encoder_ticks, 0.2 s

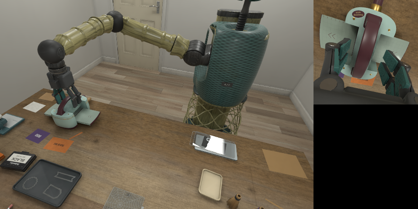R joints 160 70 17 87 107 87 0, 650 -764 893, 0 0 -100, -5 100 0, 71. Torso joints 453. Camera 1115 -222 1370, -76 -19 -62, -29 96 5
3864,2840,2241,3038,3261,3034,2052,71,453

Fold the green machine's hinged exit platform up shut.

3856,2843,2240,3027,3263,3031,2041,103,453
